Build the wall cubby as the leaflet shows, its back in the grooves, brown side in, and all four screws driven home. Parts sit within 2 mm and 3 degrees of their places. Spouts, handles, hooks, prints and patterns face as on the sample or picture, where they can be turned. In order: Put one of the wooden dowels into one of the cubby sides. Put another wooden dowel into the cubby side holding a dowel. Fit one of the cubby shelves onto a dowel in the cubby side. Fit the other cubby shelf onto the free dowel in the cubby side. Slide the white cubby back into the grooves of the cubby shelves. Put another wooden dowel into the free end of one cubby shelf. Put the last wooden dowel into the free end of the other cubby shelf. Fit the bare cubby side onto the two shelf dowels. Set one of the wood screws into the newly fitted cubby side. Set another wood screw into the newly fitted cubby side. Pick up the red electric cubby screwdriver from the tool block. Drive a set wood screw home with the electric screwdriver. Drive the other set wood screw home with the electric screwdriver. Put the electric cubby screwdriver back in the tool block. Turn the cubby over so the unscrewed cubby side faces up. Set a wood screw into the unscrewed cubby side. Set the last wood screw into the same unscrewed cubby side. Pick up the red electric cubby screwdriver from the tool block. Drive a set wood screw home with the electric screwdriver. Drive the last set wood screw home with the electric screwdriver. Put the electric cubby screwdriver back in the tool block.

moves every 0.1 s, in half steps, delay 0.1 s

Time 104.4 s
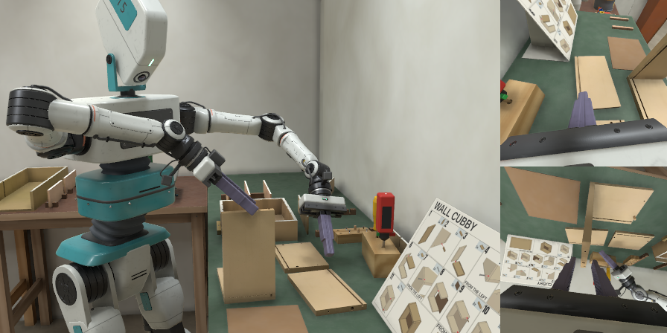C511 R503586542572569508490499599036e396522493 L556631575503572431405481476000e519556683

R518452510515538493500e532478517 L532506506493500511500
R524458511518544491500e544482522 L521504503494500506500
R524468516522548491500e554488525 L510502501497500502500
R523478518527548490500e555494527
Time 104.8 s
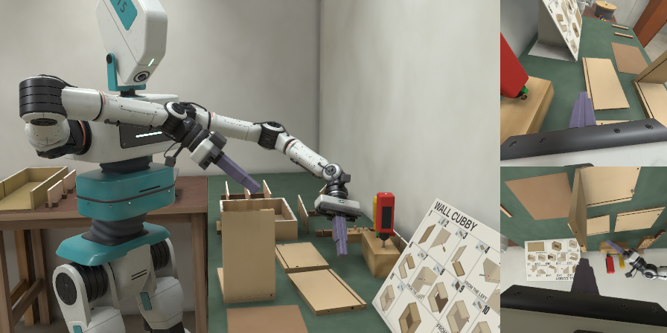C511 R505576544575566496513491599000e402517497 L564633577497569427406473478000e519562679

R522488519531548490500
R519494519534548490500
R516500518535546492500
R515506519535546492500
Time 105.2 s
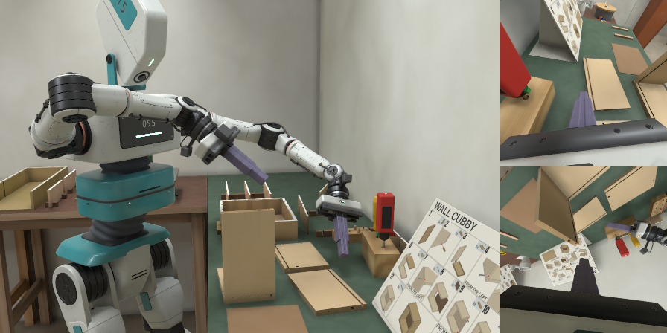C511 R511572549575563481549466580000e414517503 L564633577497568426407472478000e519562679

R510510520538546493500
R508512521538546493500
R506514517538544493500
R505516518538544493500
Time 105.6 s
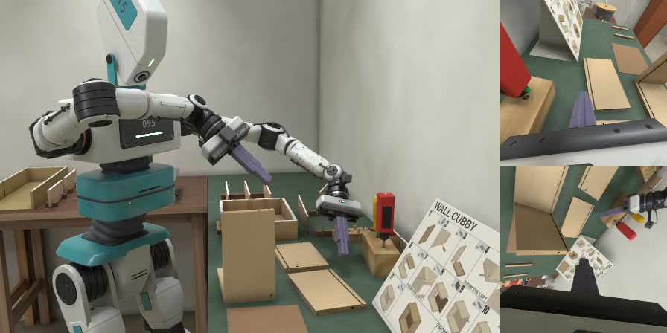C511 R513573552571566474568447551000e424520509 L565633577497568427406472478000e519562679

R502520518536546494500
R503520519536546494500
R502520518536544494500
R499522517536544494500
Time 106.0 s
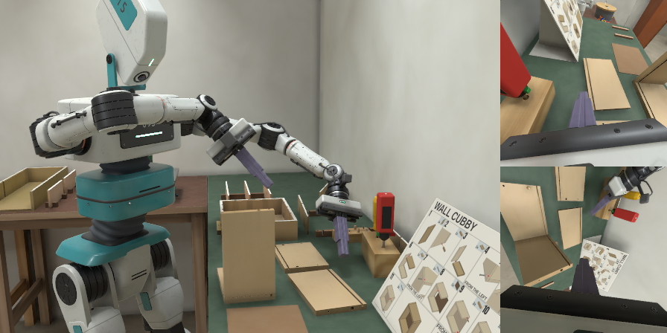C511 R514577557563571469575434502000e431526514 L564633577497568427406472478000e519562679

R499522517535546495500
R498522515535548495500
R498524515535548495500
R497524514533548496500
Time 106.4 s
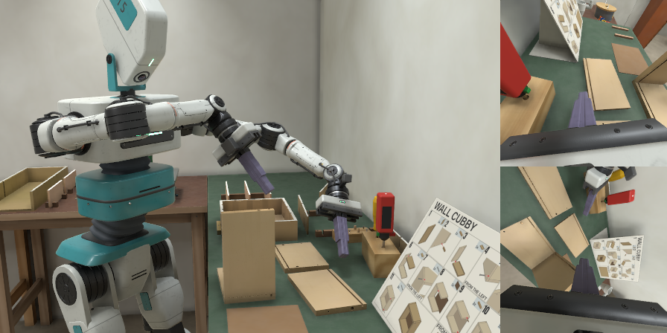C511 R514582561555578468566437459000e436531519 L564633577497568427406472478000e519562679

R497526514533548496500
R499528513532548494500
R500526512529550493500
R499526510527550495500
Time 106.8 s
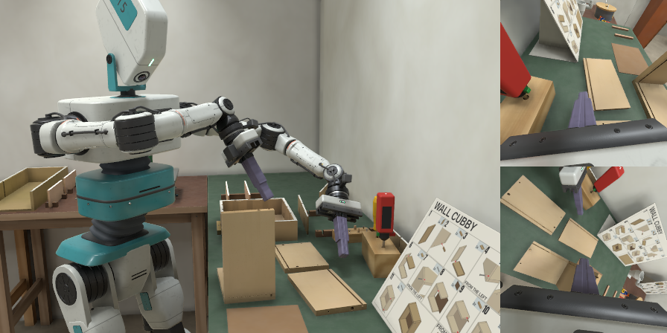C511 R513588564546584470542450424000e440538522 L564633577497568427406472478000e519562679

R498530511529550493500
R499530510529552493500
R503532508527552495500
R503534508526552493500
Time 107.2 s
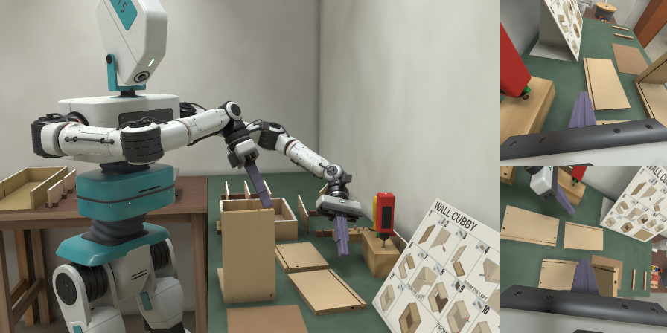C511 R513594566538588473506468405000e442544525 L564633577497568427406472478000e519562679

R503534505526552493500
R505536504523552492500
R507538503523552492500
R508542505523552492500
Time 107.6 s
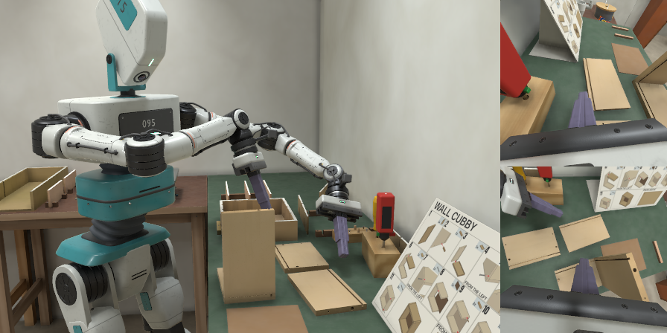C511 R514602567532592476467487407000e443551527 L564633577497568427406472478000e519562679

R510546501522554491500
R512550500521554489500
R515554498521552489500
R517560497521552489500
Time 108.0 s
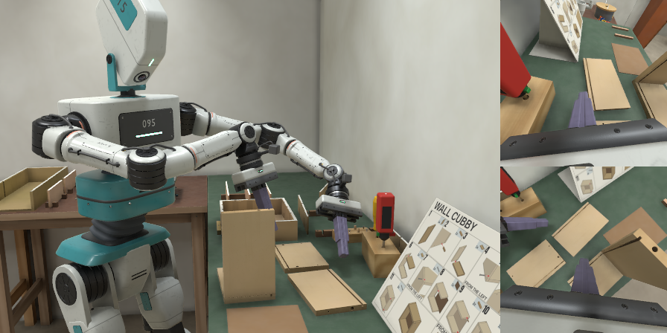C511 R516612568529594480432506427000e443560529 L564633577497568427406472478000e519562679

R517564494520550487500
R517564494519548488500
R515558493515540490500
R514548496511530491500
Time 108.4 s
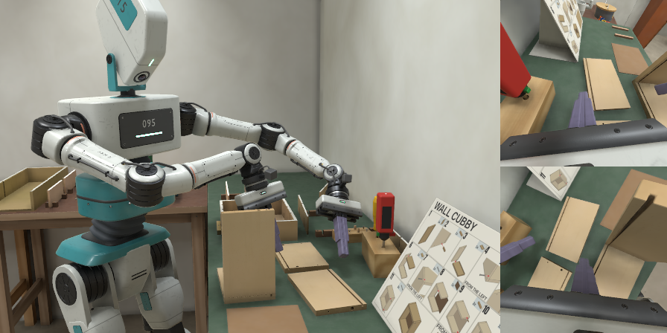C511 R519626566530594483411521460000e441570531 L564633577497568427406472478000e519562679

R510534496507520493500
R506520498505510497500
R503508498502504499500
hold
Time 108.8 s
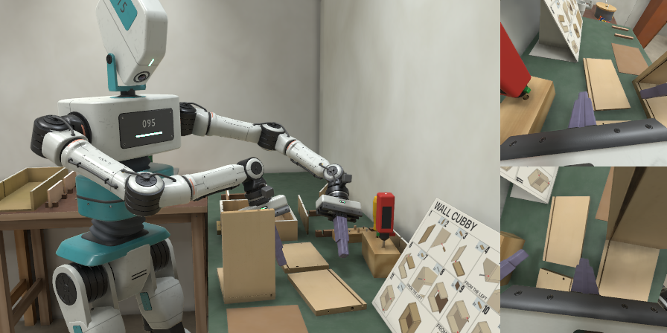C511 R522634566531594484407527477000e439575533 L564633577497568427406472478000e519562679

hold
R499508498 L498510501
R501518497 L497520499
R502528496 L496526498
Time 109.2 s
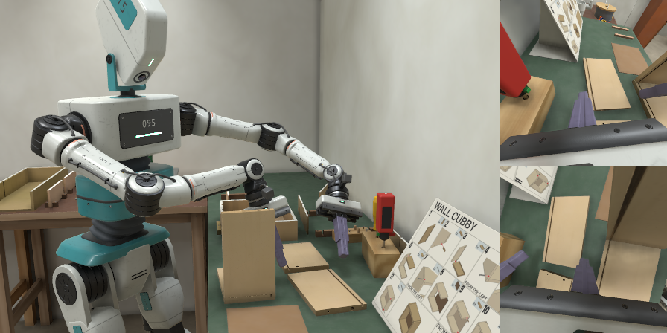C511 R522635566532594484407528478000e439575533 L564634577497568427407472478000e519563679

R502530499 L498528497
R501530497 L496530498
R502526499 L496528498
R502522499 L497522499
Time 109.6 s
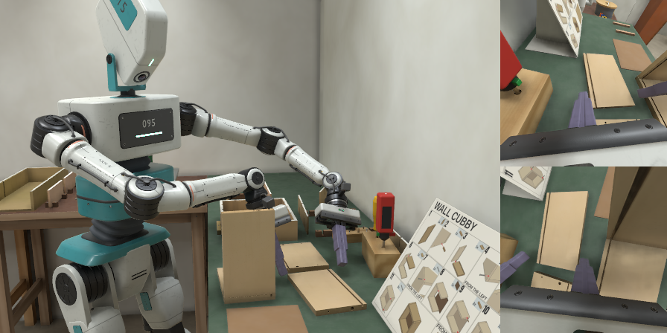C511 R522641565531594484407528478000e438577534 L563640576497568427406472478000e518566677

R503518501 L496516498
R501512502 L499512498
R500506500 L500508500
hold
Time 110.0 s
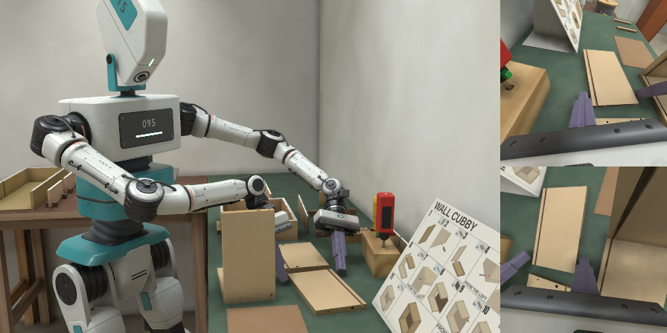C511 R523645565531594484407528478000e438579535 L563644576497568426406472478000e518568676

hold
hold
R503500501 L497500499
R508500502 L493500500
R511500502 L490500499
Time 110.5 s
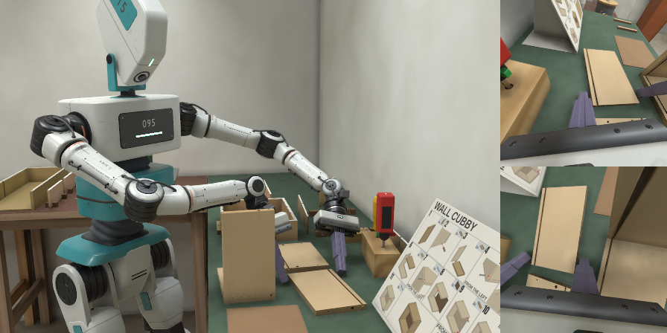C511 R523645565531594484407528478000e438579535 L563644576497568427406472478000e518569676

R511498502 L489500498
R508500502 L491500496
R506500501
R506500501 L493500497
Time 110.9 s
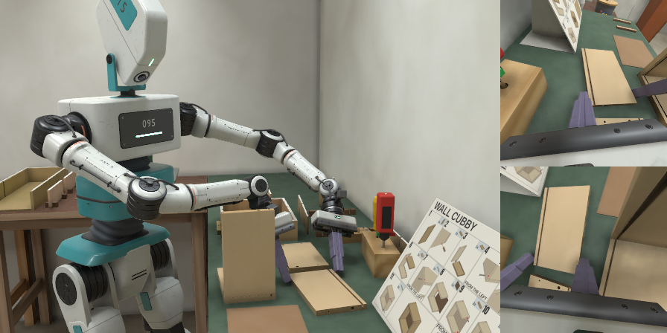C511 R525645565531594484406527478000e439578537 L561644576498568427406473477000e517568677

hold
hold
R503490505 L492490503
R502478511 L492478505
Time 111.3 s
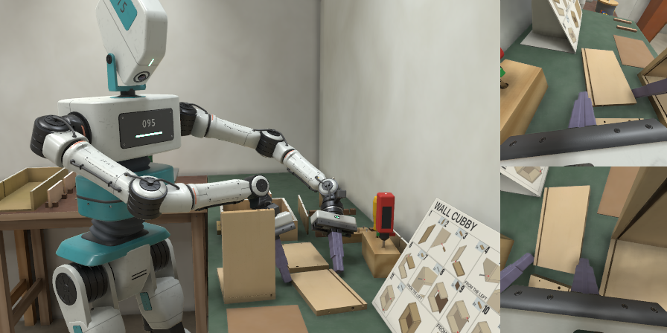C511 R525645565531594484406527478000e440578537 L561644576498568427406473477000e517568677

R501468516499500498500 L492468510498500501500
R500462519498502497500 L489464512497500502500
R500458519 L489460512
R501456516499500498500 L489458509497502502500
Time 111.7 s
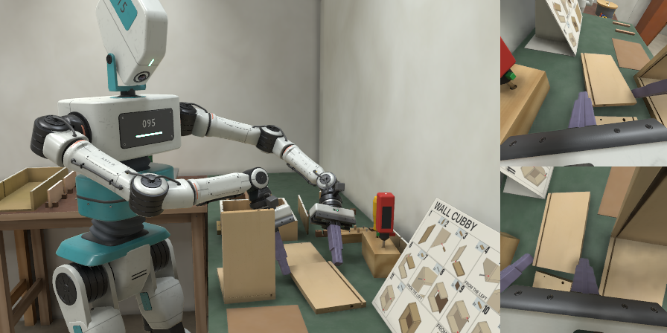C511 R524641567531594483406527478000e441576538 L561639578499568426407473477000e517564682

R501456513499500498500 L491458508
R501454513498500497500 L491458508497502502500
R502454511496500498500 L490458506496502500500
R503454508 L492458503
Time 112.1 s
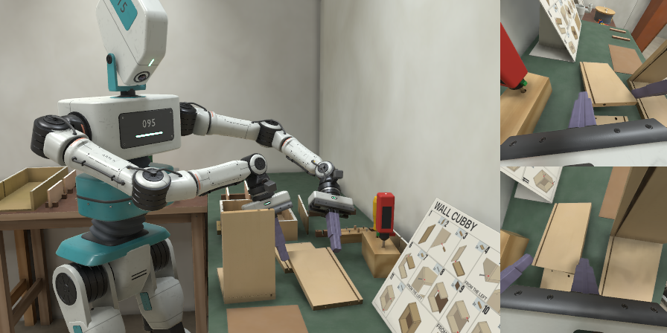C511 R524631570531593481406527478000e442572538 L560629581499566425407473477000e517560688

R503456505498500497500 L493458500497500502500
R504456502 L492460495
R505456497498502497500 L493460493497502502500
R507458496 L494462490
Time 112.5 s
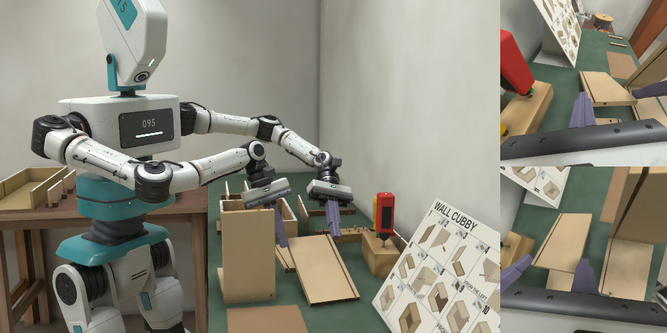C511 R523622571532593479406527478000e444568538 L560620581500564423407473477000e516557691

R506460491498500497500 L495464489498502501500e503482498
R505462490498500497500 L495464484497500499500e503482498
R508464486 L495466482496500500500e504486495
R508464483496500498500 L496468479e505490490
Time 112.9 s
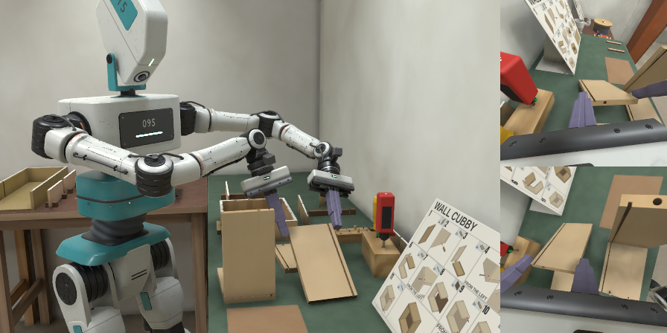C511 R524614568532592477406527478000e445564537 L560612579501563422406473477000e517553691

R509466480 L498470475497502502500
R509466477498500497500 L499470472
R509470473 L500472469497502502500
R510470470498502497500 L500474467496502500500
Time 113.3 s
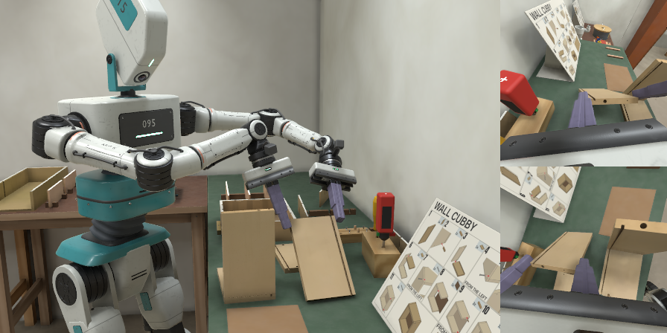C511 R525607564532591475406527478000e445560535 L561606575502561421407473477000e518551689

R511474469 L501476464
R512474466498500497500 L501478461497500499500
R513476464496500498500 L502480458
R511480462 L502482458497500502500
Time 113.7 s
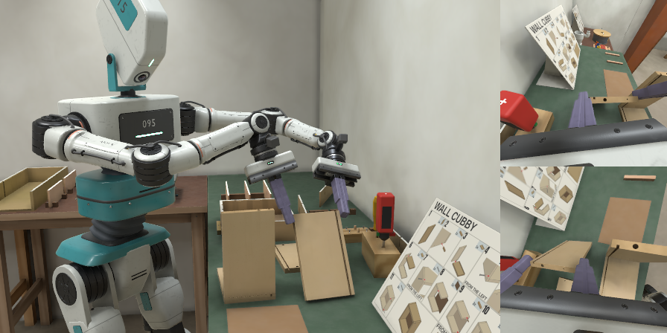C511 R527602557532591473406527478000e445557533 L563600568502559420406473477000e520550683

R513482461498500497500 L503484456
R514484458 L502486454496500500500
R514488458498500497500 L502490454
R512490459498502497500 L503492456
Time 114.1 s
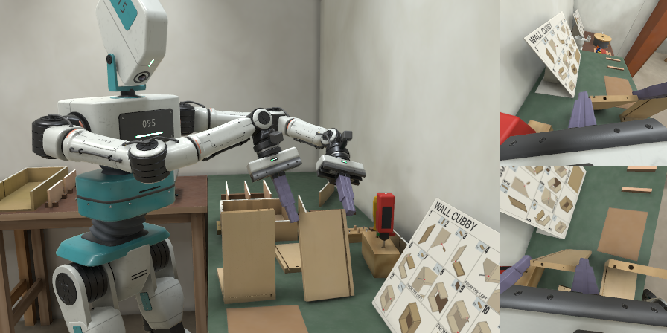C511 R529598548532590471406527478000e444554530 L565597559503558418407473477000e521550676

R514492458498502497500 L504496455497502499500
R514492458498500497500 L504496455496502500500
R513494464498500497500 L502500458
R512494466498500497500 L501500461498500501500
